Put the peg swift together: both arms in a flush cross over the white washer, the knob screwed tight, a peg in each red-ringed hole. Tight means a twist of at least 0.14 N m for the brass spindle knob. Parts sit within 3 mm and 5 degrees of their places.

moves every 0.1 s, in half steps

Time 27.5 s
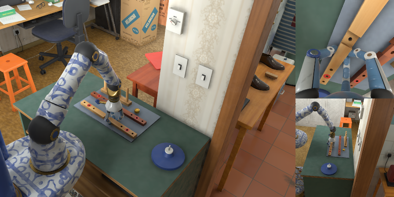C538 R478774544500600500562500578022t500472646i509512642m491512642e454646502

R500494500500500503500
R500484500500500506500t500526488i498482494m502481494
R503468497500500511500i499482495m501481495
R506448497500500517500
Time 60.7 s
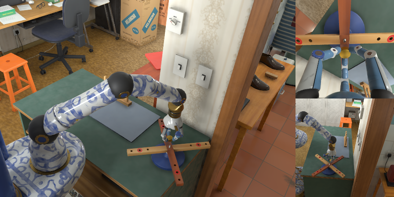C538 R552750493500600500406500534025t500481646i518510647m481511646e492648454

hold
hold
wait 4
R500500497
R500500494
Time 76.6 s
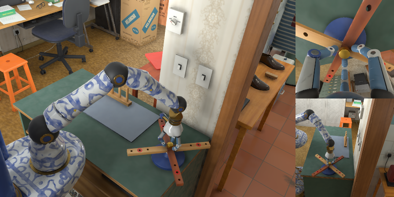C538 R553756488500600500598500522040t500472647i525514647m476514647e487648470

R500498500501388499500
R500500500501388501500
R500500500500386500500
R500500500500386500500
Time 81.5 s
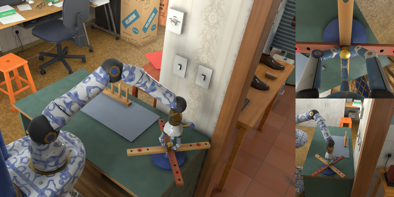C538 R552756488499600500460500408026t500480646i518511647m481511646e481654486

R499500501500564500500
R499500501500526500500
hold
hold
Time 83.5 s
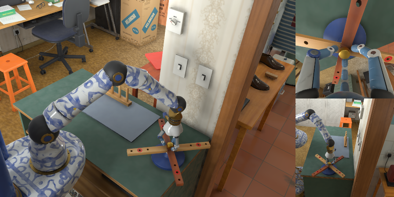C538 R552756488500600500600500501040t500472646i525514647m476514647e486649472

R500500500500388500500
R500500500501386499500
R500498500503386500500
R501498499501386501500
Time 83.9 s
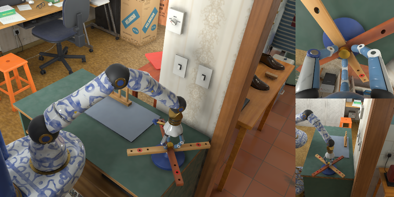C538 R553756488500600500568500573040t500472646i525514647m476514647e489648466

R500500500500386500500
R499500501501388499500
R500500500501388499500
R501500499503388500500
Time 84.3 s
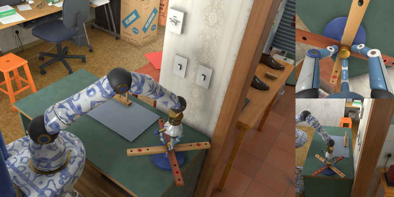C538 R553756488500600500492500600040t500472646i525514647m476514647e491648460

R500500500501388501500
R499500499501386499500
R499500499501386499500
R499500499501386499500
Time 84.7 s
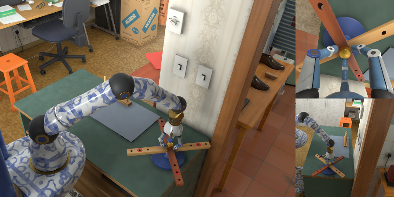C538 R553756488500600500422500563040t500472646i525514647m476514647e493650453

R500498500500388500500
R500498500500396500500
R501500501503434500500
R500500500501474501500
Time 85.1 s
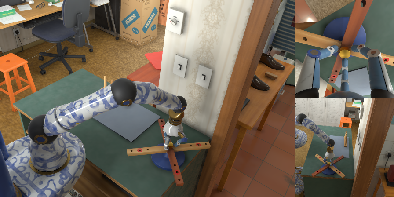C538 R553756488500600500400500499040t500472646i525514647m476514647e495652449

R500500500500496500500
R500500500
hold
Rt500502500i497499500m502498500
R500500500500502500500t500508500i495498500m504497500
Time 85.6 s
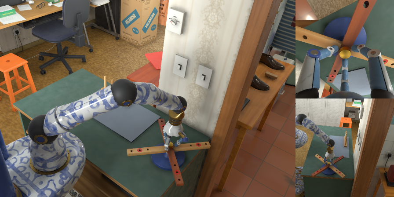C538 R553756488500600500400500497039t500472646i524514647m476514647e495652448

R500500500500504500500t500510500i495498500m504497500
R500500500500508500500t500504500i495497500m505497500
R500498500500520500500i495497500m505498500
R497500500500554500500t500501499i498499499m502499499
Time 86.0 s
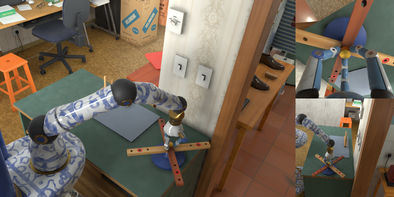C538 R553756488500600500400500504029t500478647i520511647m480512647e495652449

R499500501500590500500t500507497i492496496m507496496
R499502501499610501500t500513495i486494493m512491493
R500500500499614501500t500515494i483492491m515489492
R500500500497616500500
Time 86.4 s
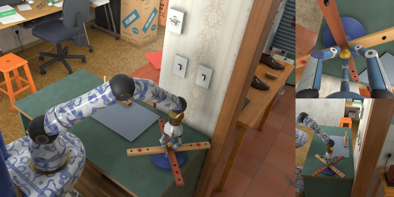C538 R553756487500600500427500569026t500480646i519510646m482512646e493650454

R499500501497616500500
R500500503499616501500m513489493
R500500503499614501500
R500500503499614501500
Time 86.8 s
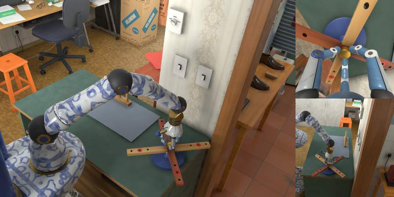C538 R553756487499600500503500600026t500480646i519510646m482511646e491649461

R500500503500612500500
R501500501500614500500
R500500503499614501500
R500500503497616500500
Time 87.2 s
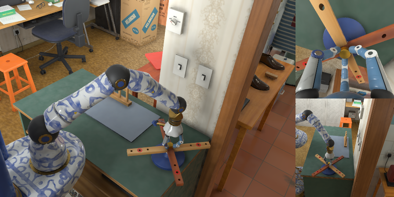C538 R552756487499600500575500566026t500479646i519510646m482511646e488648467

R500500503497614500500
R501500501500612500500
R501502501500614500500i485493493m513489492
R500502500499616501500
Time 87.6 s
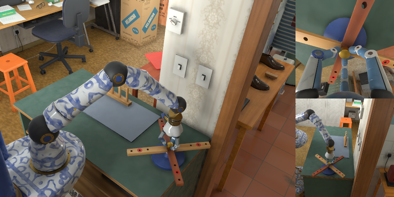C538 R552756488500600500600500501026t500479646i518510646m481510646e486649473

R500502500499616501500
R500500500499614501500i487492493m514489492
R500500500497614500500
R500502500497614500500
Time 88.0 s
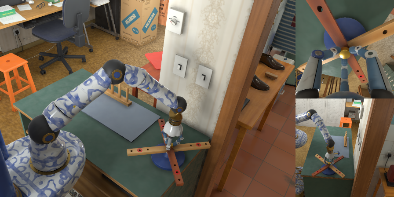C538 R552756488499600500560500420026t500480646i518511646m481510646e484651479

R499502501499616499500
R499502501500614500500
R499502501499614501500
R499502501499614501500
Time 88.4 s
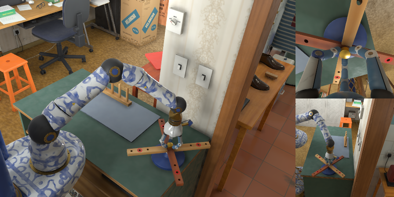C538 R552756488500600500481500402026t500480646i518511646m481511646e482654485

R499500501499606501500i486491493m513488492
R499502501499568501500
R499502501
R499500501500504500500
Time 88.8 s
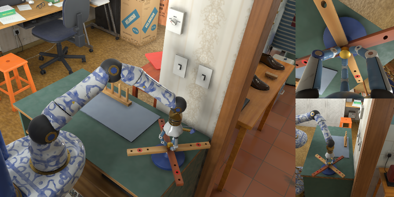C538 R552756488499600500435499424026t500480646i518511646m481511646e481656488

hold
Rt500510496i489493496m510491495
R499500501500496500500t500504499i496498499m503497499
R497500500500494500500t500499500i501500500m499500500
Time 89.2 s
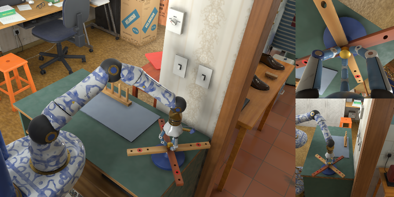C538 R552756488500600500436500423027t500480647i519511646m481511646e480656488

R497500500500484500500t500499500i501500500m499500500
R499500501500470500500t500498499i501501499m498501499
R500500500500438500500t500498499i501501499
R500500500501406501500t500496500i503502500m496502500
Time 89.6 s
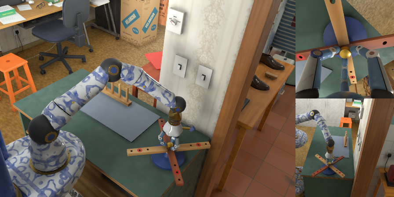C538 R552756488500600500456500410031t500477646i521513646m479512646e481654487

R501500499503388500500t500497500m498501500
R500498500501386499500t500497500i502501500
R499498499501388499500t500498500i501500500m499501501
R500500500501388499500
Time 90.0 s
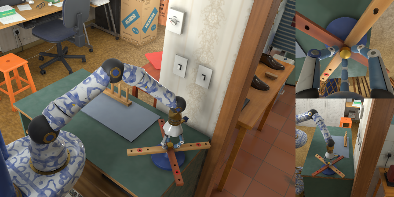C538 R552756488500600500535500406037t500473646i523514646m477513646e483651481

R500500500501388499500
R500500500500386500500
R500498500500386500500
R501498499501386501500i501500500
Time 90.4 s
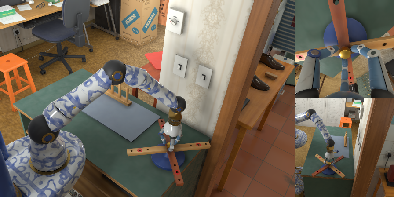C538 R552756488500600499592500461038t500473646i523514646m476514647e485649475

R501500499503386500500t500499500
R500500500503388500500
R500500500501388499500
R500498500500388500500
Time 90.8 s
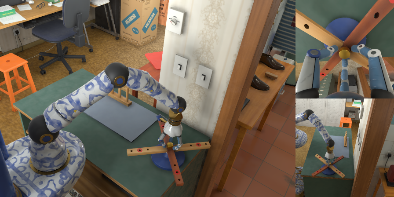C538 R552756488500600500591500541039t500472646i524514646m476514647e488648469

R500498500500388500500
R500500500503388500500
R499500499503388500500
R499500499500386500500
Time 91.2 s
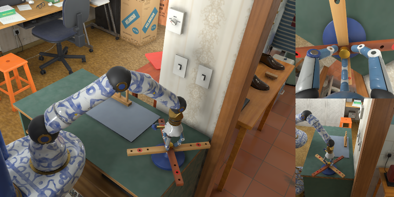C538 R553756488500600500533500594039t500472646i524514646m476514647e490648462

R500500500500388500500
R501500501503386500500
R501500499503386500500
R500500500501388499500
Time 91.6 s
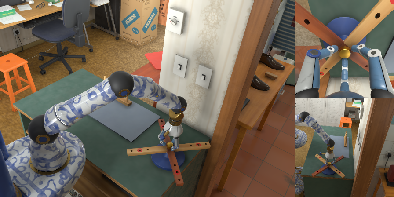C538 R553756488499600500454500589039t500472646i524514646m476514647e492649456

R499500501501386499500
R500498500501386499500
R500498497500388500500
R500500500501394501500
